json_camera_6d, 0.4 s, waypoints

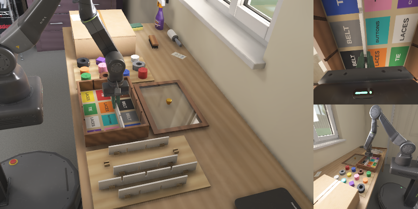R -189 4 1282, -9 77 63, -95 12 -28, 6. Base. Camera 853, 8 -78 -62
{"arm": {"position": [-0.189, 0.004, 1.282], "rotation": [0.296, 0.623, -0.723, -0.951, 0.125, -0.282], "gripper": 0.006}, "base": [0.000, 0.000, 0.000]}

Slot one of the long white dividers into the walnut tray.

{"arm": {"position": [-0.189, 0.009, 1.284], "rotation": [0.297, 0.609, -0.735, -0.952, 0.125, -0.281], "gripper": 0.000}, "base": [0.000, 0.000, 0.000]}
